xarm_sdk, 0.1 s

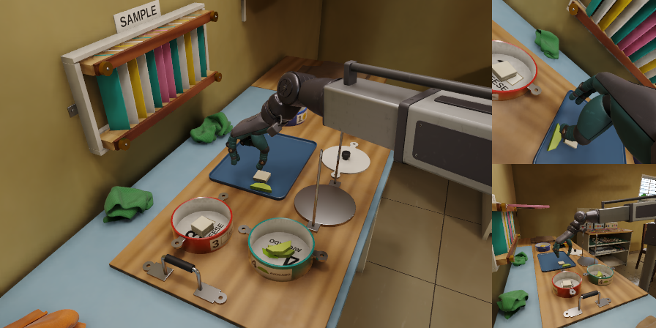R 559 -489 112, 1 1 -100, 92 -38 0, 48, tips 15 16 122, 24 79 123, 7 80 123, -8 31 78, -18 32 70. Base. Camera 496 259 640, 7 -81 -58, -100 -7 -2
arm.set_servo_cartesian([558.6, -488.6, 112.0, 179.8, -0.5, 67.5])
arm.set_gripper_position(440)
arm.move_thumb(14.8, 16.3, 122.3)
arm.move_index(24.2, 79.1, 123.2)
arm.move_middle(6.7, 79.8, 122.8)
arm.move_ring(-8.5, 31.3, 78.3)
arm.move_little(-18.0, 32.4, 70.1)
base.move(0.0, 0.0, 0.0)

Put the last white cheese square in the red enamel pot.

arm.set_servo_cartesian([536.5, -528.4, 87.0, 179.9, -0.1, 68.5])
arm.set_gripper_position(443)
arm.move_thumb(14.9, 16.0, 122.4)
arm.move_index(24.2, 79.3, 123.2)
arm.move_middle(6.7, 79.9, 122.8)
arm.move_ring(-8.4, 31.2, 77.2)
arm.move_little(-17.8, 32.6, 70.7)
base.move(0.0, 0.1, 0.0)
